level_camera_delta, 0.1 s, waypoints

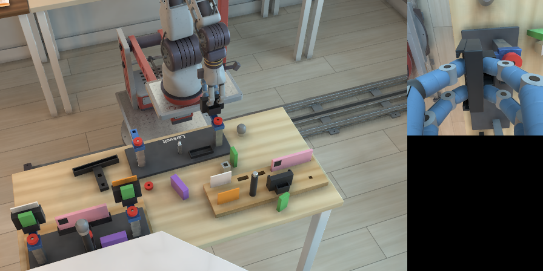R 30 1127 1196, 0 100 -2, 30 -2 -95, 12, tips 18 -15 146, 18 14 146, -18 14 146, -18 -14 146. Base. Camera 1311, 0 74 67, 100 0 0

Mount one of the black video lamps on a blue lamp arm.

R500507500500500500489t500514493i500476488m500478490r500522490 B500500500
